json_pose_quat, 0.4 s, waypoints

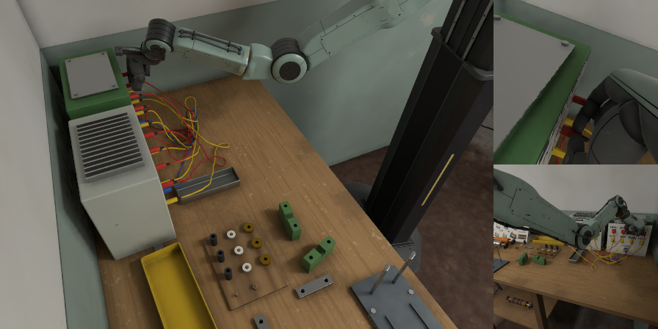R 860 -165 162, 33 6 -94, 25 -97 2, 0, tips 22 43 129, 25 67 131, 8 54 76, -14 51 68. Base. Camera 646 813 827, -10 -66 -74, -99 15 -1
{"arm": {"position": [0.860, -0.165, 0.162], "rotation": [0.011, -0.978, -0.124, -0.169], "gripper": 0.000, "thumb": [0.022, 0.043, 0.129], "index": [0.025, 0.067, 0.131], "middle": [0.008, 0.054, 0.076], "ring": [-0.014, 0.051, 0.068]}, "base": [0.000, 0.000, 0.000]}

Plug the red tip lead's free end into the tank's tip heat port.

{"arm": {"position": [0.874, -0.161, 0.162], "thumb": [0.027, 0.067, 0.113], "index": [0.030, 0.045, 0.115], "ring": [-0.014, 0.051, 0.069]}}
